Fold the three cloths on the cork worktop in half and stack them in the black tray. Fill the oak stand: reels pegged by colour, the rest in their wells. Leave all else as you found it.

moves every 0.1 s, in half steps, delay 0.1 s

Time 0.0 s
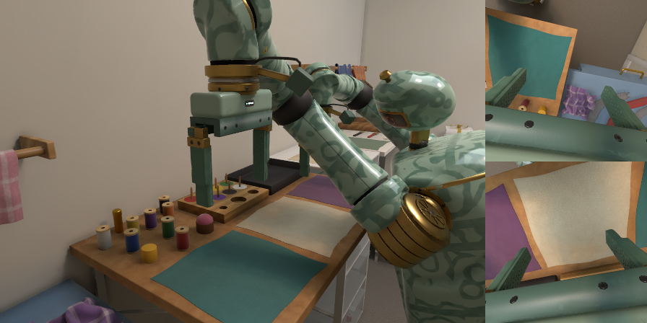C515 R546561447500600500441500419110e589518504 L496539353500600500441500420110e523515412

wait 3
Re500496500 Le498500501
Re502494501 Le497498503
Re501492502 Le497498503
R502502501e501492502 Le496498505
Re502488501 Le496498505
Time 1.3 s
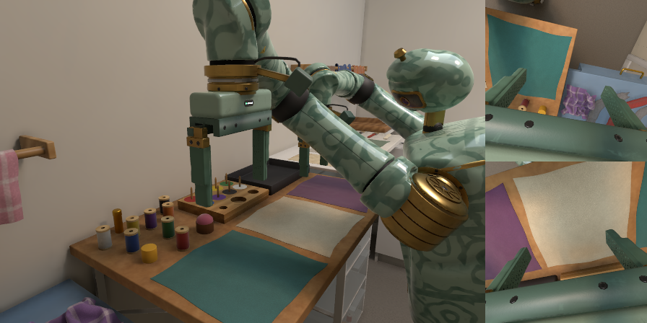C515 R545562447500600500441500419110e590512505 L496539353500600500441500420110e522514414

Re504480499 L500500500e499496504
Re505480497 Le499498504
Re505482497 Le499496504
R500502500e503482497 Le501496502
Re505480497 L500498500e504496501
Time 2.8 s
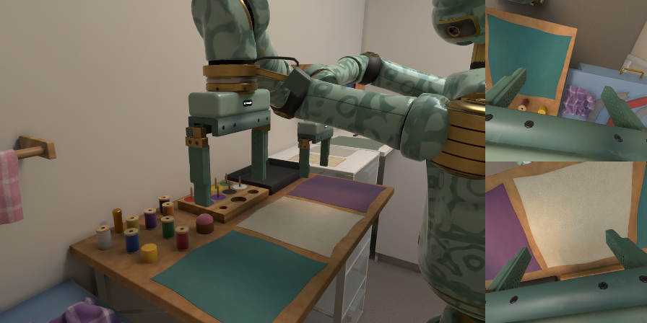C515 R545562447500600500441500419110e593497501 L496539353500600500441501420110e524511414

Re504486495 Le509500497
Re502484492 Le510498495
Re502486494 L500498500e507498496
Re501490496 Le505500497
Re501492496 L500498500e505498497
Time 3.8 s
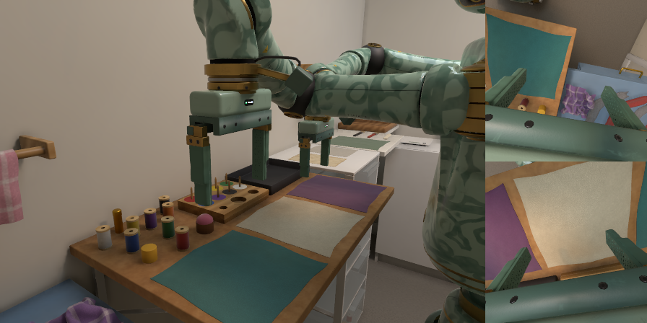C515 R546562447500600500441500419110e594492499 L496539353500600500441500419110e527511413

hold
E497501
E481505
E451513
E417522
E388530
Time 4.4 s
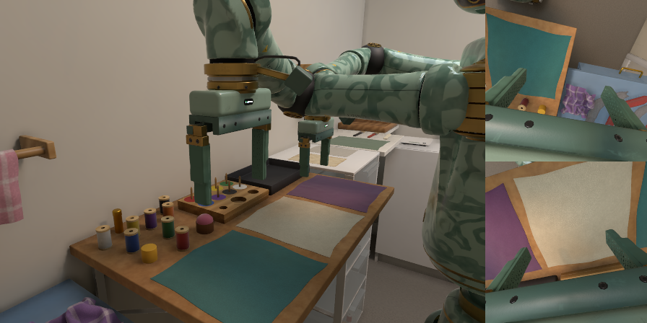C515 R546561447500600500441500419110e594492499 L496539353500600500441500419110e527511413

E371534
E369535
E382531
E409524
E445515
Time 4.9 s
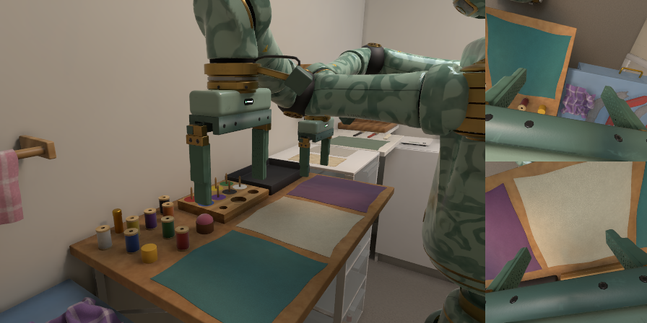C515 R546561447500600500441500419110e594492499 L496539353500600500441500419110e527511413

hold
hold
hold
hold
hold
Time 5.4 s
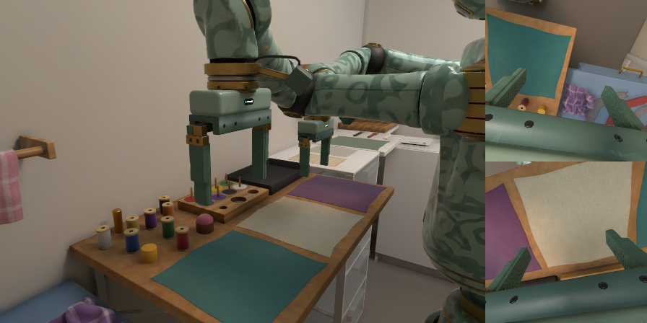C515 R546561447500600500441500419110e594492499 L496539353500600500441500419110e527510413

hold
L503502490493506498500
L506506481488512494500
L505510469481518491500
L505512462477522489500
L499510458476522490500
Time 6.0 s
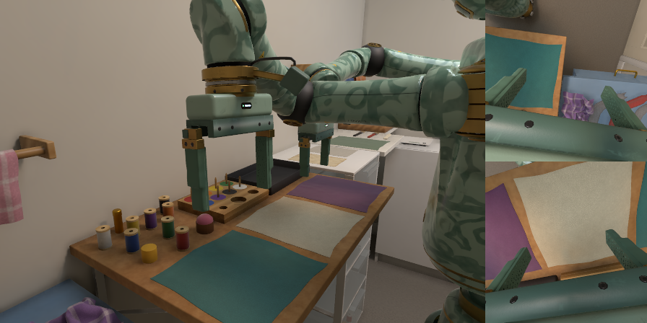C515 R546561447500600500441500419110e594492499 L497541348504599489432495427110e527514412

L498508457474522492500
L494506455473522493500
L490504455473522493500
L485502456473522493500
L481500457471522494500
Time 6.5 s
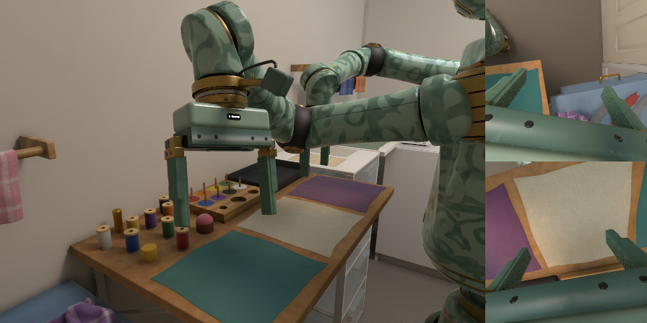C515 R546561447500600500441500419110e594492500 L495543336507593464418485445110e526527408

L479498458472522496500
L478496459472522496500
L473492460472522498500
L469490464472522498500
L467488465470522500500
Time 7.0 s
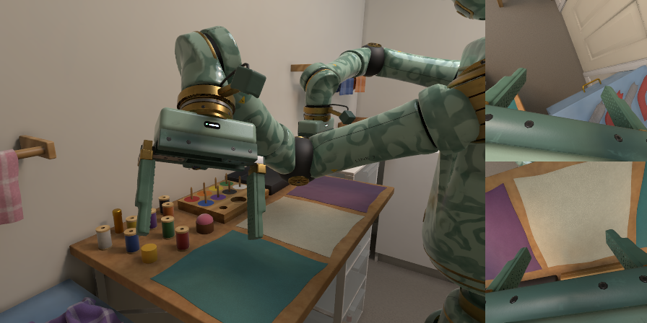C515 R546561447500600499441500419110e595492500 L488542325500580440408477469110e526542400

L465486466470522502500
L463484470471522501500
L460482472471522501500
L458480476471520504500
L459478481470520507500
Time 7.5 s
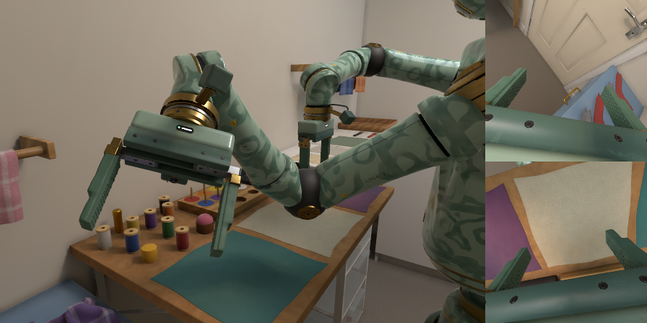C515 R546561447500600499441500419110e595492500 L477539317486561422404472495110e528554389

L458476486470522507500
L457474489472522506500e515532442
L457472492470520507500e514528441
L456472495471520508500
L457472499471522508500
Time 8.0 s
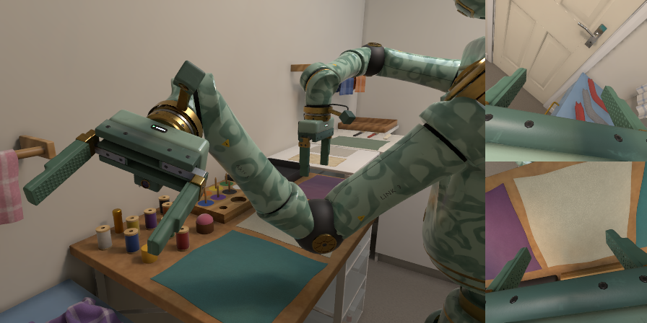C515 R546561447500600500441500419110e595492499 L465532313467537413407469522110e531563375

L458468503470520510500
L460468509471520511500
L462466513471520511500
L465466516472520513500
L467466519472520513500
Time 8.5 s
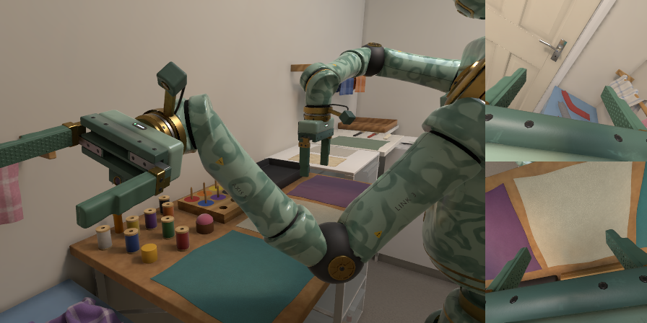C515 R546561447500600500441500419110e595492499 L454524315449509414416471546110e534568361

L469466522472520513500
L472464526471518514500
L475466530471518514500
L480466534472518513500
L484466536473518514500
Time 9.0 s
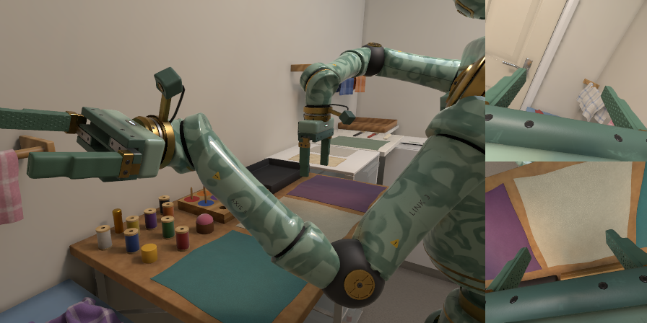C515 R546561447500600500441500419110e595492499 L446515322436480426429477567110e537569349

L487466537472518516500
L489468540470518517500
L493468542473516517500
L499470546473516517500
L503472548472514516500
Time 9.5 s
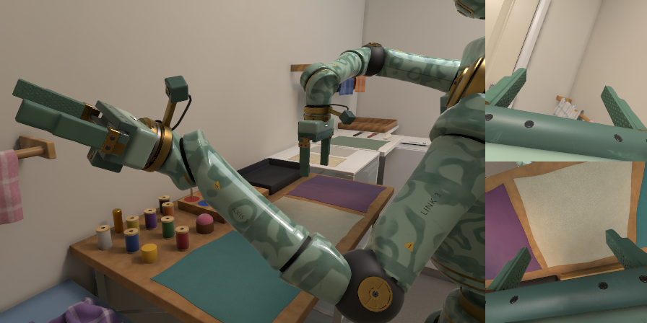C515 R546561447500600500441500419110e595492499 L442506333431453445444486582110e539567340

L507472547473514517500
L510474547471514518500
L514476549471514518500
L518478551471512518500
L520478552471512518500
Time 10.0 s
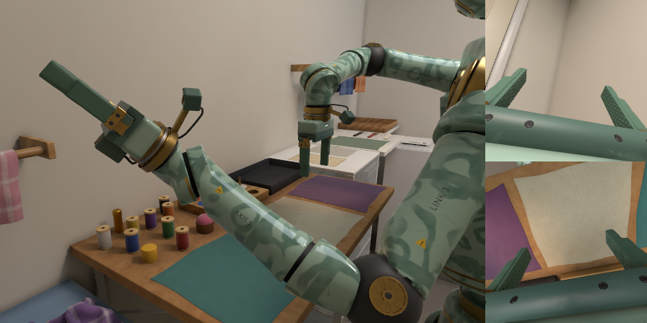C515 R546561447500600500441500419110e595492499 L445499346435430470456501590110e540564332

L523480552473512520500
L526484550473510520500
L527486547474508519500
L517492530484506512500
L507496510494502505500
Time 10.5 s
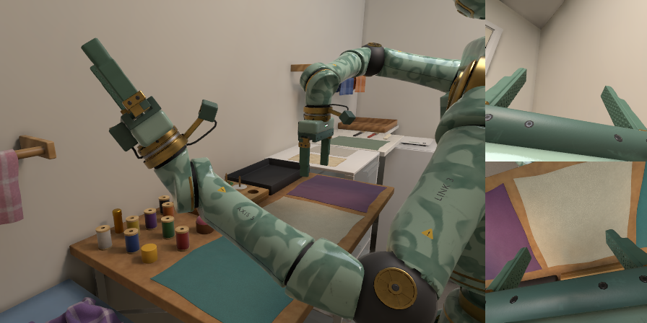C515 R546561447500600500441500419110e595492499 L451495360447415494463517591110e539559325

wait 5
L502498499
hold
hold
L518494521489504508500
L532492544476506518500
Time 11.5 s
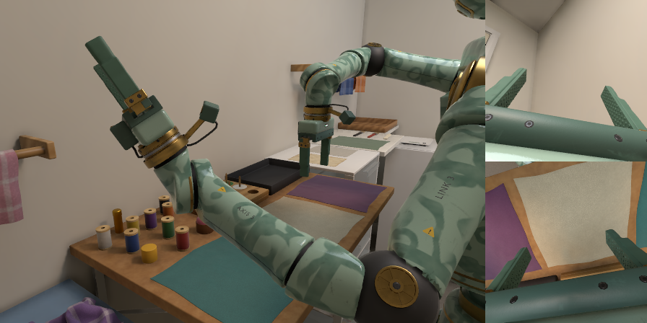C515 R546561447500600500441500419110e595492499 L452494360449414497464518591110e539558324

L536492550474508522500
L536496550474508522500
L538498552471506521500
L539500551470506524500
L539502551470506524500
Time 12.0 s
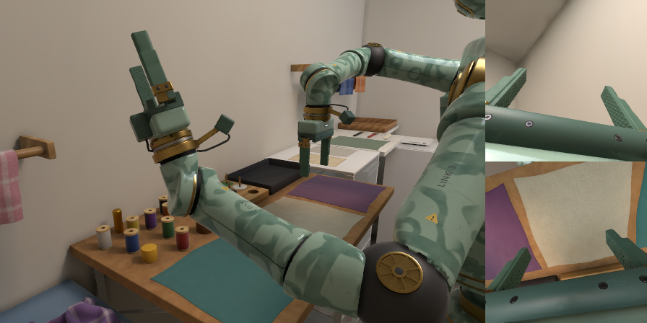C515 R546561447500600500441500419110e595492499 L462493374467408523464535587110e538553320

L539504551472504523500
L540506548472504523500
L539508546472504523500
L539510546473502524500
R501500502500504500500 L537512545472502526500
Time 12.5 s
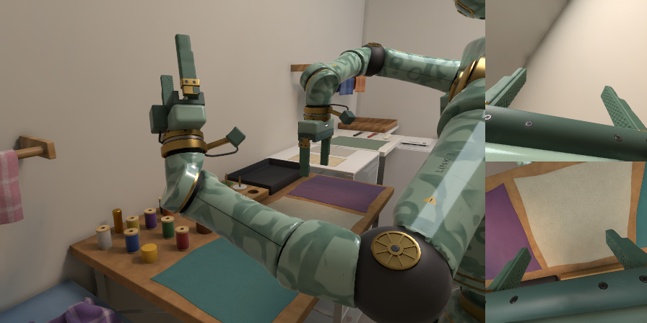C515 R546561447500600500441500419110e594492499 L472495388488413547458548577110e535547317

R502500503500508500500 L535512544472502526500
R505500506500512500495 L533514542473500524495
R503500508500516500500 L534514540473500524500
R503500508500516500500 L533514538473500524495
R502498506500516500500 L530514538474500526500
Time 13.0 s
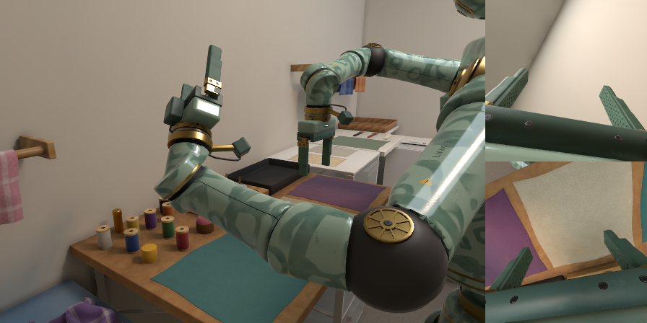C515 R546562448500600500433500426105e595492500 L481499399507427568447555564103e533542315

R502500506500516500496 L527514537474500526500
R503500508500516500500 L526514536474500526500
R505500506500516500500 L526512536474502526496
R505500506501516502500 L525512534476502528500
R503500508501516502496 L522512531476500528500
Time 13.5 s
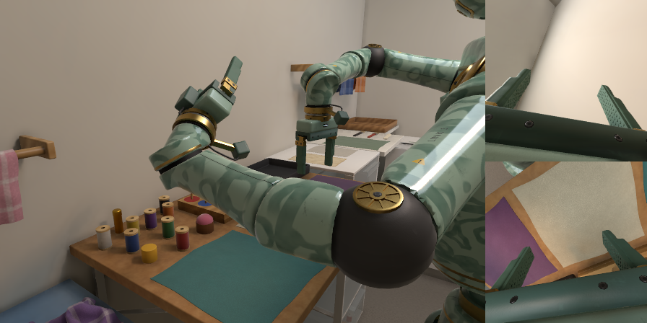C515 R547562450500600500422500437101e596492502 L488503410523448583433553552099e530536316

R503498508500516500500 L521512529476500528500
R505498506500516500497 L521510529476500528495
R505500506500518500500 L520510530476500528500
R503500508500518500500 L518510529478502528500
R503500508500516500500 L519508526478502528500
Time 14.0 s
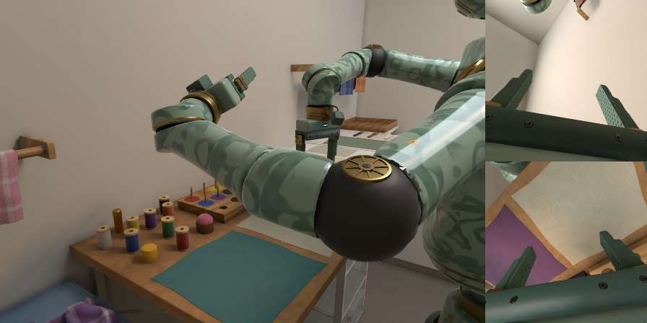C515 R547562452500600500413500451094e597492504 L494506418533475591420544541094e526530317

R503500508500516500496 L519508526478502528496
R503500508500518500500 L519508526478502528500
R505500506500518500497 L519508526477504526497
R505500506500518500500 L518508524476504528500
R503498508500518500500 L519510523477504529500
